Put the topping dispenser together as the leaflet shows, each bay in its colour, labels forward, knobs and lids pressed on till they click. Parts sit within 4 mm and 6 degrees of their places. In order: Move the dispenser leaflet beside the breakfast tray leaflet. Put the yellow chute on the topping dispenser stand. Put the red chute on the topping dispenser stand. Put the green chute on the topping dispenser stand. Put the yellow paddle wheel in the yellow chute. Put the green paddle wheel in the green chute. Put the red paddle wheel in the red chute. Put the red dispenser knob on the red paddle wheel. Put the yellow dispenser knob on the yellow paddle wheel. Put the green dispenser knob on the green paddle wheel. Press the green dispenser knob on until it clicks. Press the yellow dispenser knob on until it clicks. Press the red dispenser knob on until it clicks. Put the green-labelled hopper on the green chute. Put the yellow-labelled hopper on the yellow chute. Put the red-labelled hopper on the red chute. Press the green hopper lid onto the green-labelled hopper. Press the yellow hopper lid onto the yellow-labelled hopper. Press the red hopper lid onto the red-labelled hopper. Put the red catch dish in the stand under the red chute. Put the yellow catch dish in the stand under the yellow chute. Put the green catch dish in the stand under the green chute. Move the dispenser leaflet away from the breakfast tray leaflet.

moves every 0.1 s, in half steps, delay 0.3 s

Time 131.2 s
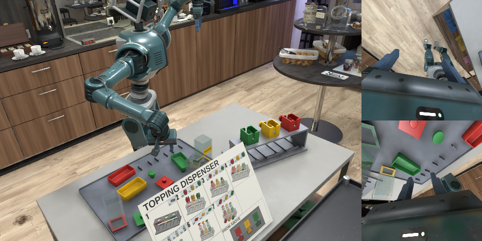C530 R472678495502586551400501504044e411611509 L522603699501600500482500402110e487577759

R485548494
R494534499500500500500
R498522500
R500512498500500500500
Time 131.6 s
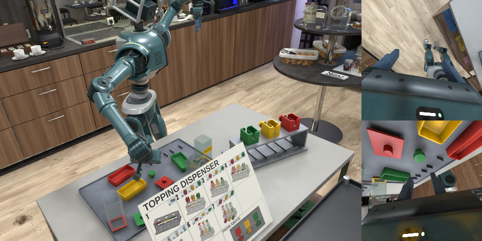C530 R459689490507574567400500510044e417612507 L522603699501600500482500402110e487577759

R502508500
hold
R500502500
hold
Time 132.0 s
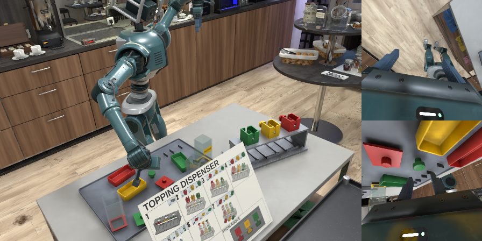C530 R458694490507574567400500510044e420613506 L522603699501600500482500402110e487577759

hold
R500518500
R502534500
R502538500
R500534500
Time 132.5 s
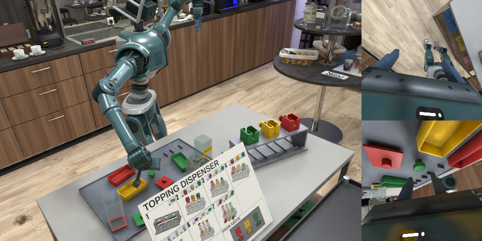C530 R458695490507574567400500510044e421613506 L522603699501600500482500402110e487577759

R500524500
R500514500
hold
hold
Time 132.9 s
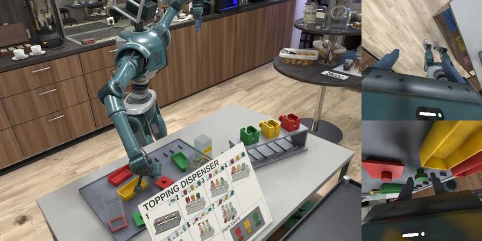C530 R459702490507574567401500510044e427615505 L522603699501600500482500402110e487577759

hold
R500500500500500500460
R500500500500500500460
R500500500500500500461
hold
